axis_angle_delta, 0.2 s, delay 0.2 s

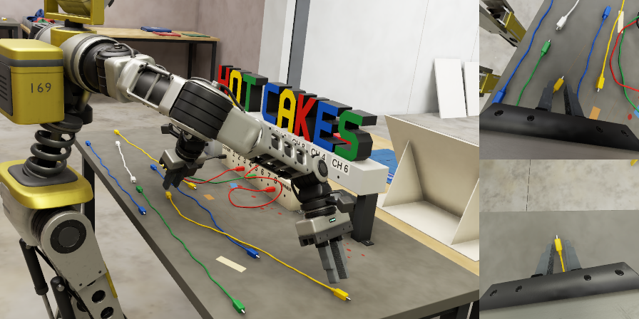R 307 -648 47, 3 -50 -86, -100 -6 0, 21. L 274 -80 46, -3 50 -86, 100 5 0, 21. Base. Camera -433 -1202 557, 61 73 -31, 78 -62 8

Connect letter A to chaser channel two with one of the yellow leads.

right position: 0.3 -0.3 -0.9
left position: -0.2 0.4 -0.8; rotation: 0.00 0.00 -1.00 15.2
base: 0.0 0.0 0.0
